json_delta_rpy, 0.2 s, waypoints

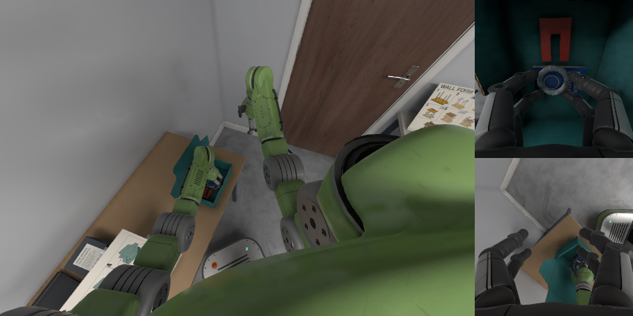R 581 -301 285, 21 0 -98, -98 0 -21, 80, tips 19 -48 147, 18 48 146, -18 48 146, -18 -48 146. L 491 -55 28, 0 0 -100, 72 70 0, 46, tips 19 30 146, 18 -32 147, -18 -24 146, -18 23 146. Base. Camera 97 -30 863, 48 -21 -85, -41 -91 0

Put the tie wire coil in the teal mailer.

{"right": {"position": {"x": -0.2, "y": 0.1, "z": 0.2}, "rotation": {"roll": -0.1, "pitch": -0.1, "yaw": 0.0}, "grip": 0.63, "thumb": {"thumb_x": 0.3, "thumb_y": 0.7, "thumb_z": 0.2}, "index": {"index_x": 0.0, "index_y": -0.7, "index_z": 0.0}, "middle": {"middle_x": 0.0, "middle_y": -0.1, "middle_z": 0.0}, "ring": {"ring_x": 0.0, "ring_y": -0.1, "ring_z": 0.0}}, "left": {"position": {"x": 1.1, "y": 1.3, "z": 7.2}, "rotation": {"roll": -0.1, "pitch": -0.4, "yaw": 0.0}, "grip": 0.39, "thumb": {"thumb_x": 0.0, "thumb_y": 1.3, "thumb_z": -0.1}, "index": {"index_x": 0.0, "index_y": -2.0, "index_z": 0.0}, "middle": {"middle_x": 0.0, "middle_y": -1.5, "middle_z": 0.0}, "ring": {"ring_x": 0.0, "ring_y": 1.5, "ring_z": -0.1}}, "base": {"forward": 0.1, "left": 0.0, "turn_left": 0.0}}
